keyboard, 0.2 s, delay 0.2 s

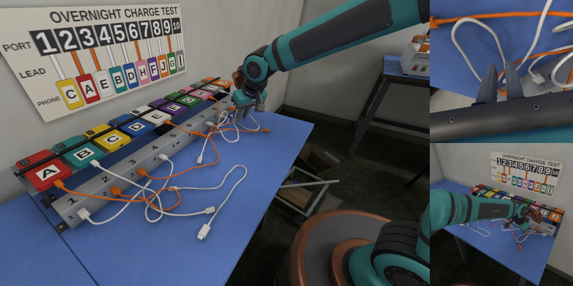R 98 353 649, -15 93 34, -92 0 -40, 13. Camera 403, -1 59 80, 100 2 0

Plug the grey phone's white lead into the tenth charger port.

> a5 f14 w7
